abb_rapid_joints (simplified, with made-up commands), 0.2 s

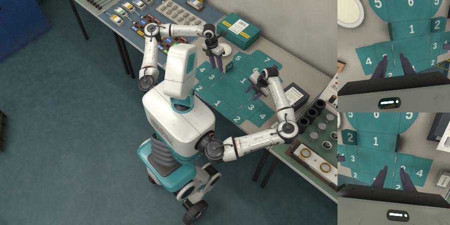R joints 103 33 -95 92 -71 79 -123, 484 -76 90, 0 27 -96, 3 -96 -27, 45. L joints 105 50 -97 100 -71 80 -128, 474 182 89, 3 -27 -96, 4 -96 27, 45. Torso joints 260. Base. Camera -377 -614 1556, 27 44 -86, 77 -63 -9
T_ROB_R: MoveAbsJ [103.0,32.8,-94.6,92.3,-70.9,78.8,-123.4], v10, fine, tool0;
T_ROB_R: g_MoveTo 45.5;
T_ROB_L: MoveAbsJ [105.3,49.8,-97.1,99.6,-70.6,80.2,-128.4], v10, fine, tool0;
T_ROB_L: g_MoveTo 44.6;
Set_torso [260.5];
Set_base [0.0,0.0,0.0];

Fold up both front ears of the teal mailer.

T_ROB_R: MoveAbsJ [104.5,37.3,-96.3,103.7,-73.5,80.4,-117.1], v300, fine, tool0;
T_ROB_L: MoveAbsJ [106.6,54.8,-98.4,110.2,-73.6,82.7,-122.8], v300, fine, tool0;
